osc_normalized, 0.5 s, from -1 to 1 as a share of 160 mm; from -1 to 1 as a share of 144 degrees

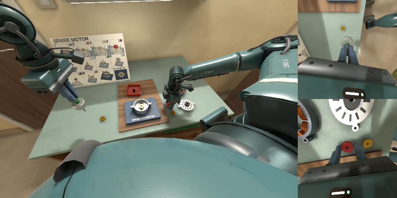R 346 -316 14, 1 -1 -100, -96 29 -1, 41. L 425 79 223, 0 0 -100, -87 49 0, 7. Base. Head -29 50. Camera 96 -38 483, 56 -32 -76, -49 -87 0

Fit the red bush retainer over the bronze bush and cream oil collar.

[0.005, 0.005, 0.098, 0.000, 0.000, 0.000, 1.00, 0.000, 0.000, 0.000, 0.000, 0.000, 0.000, 0.99, 0.000, 0.000, 0.000, 0.000, 0.000]
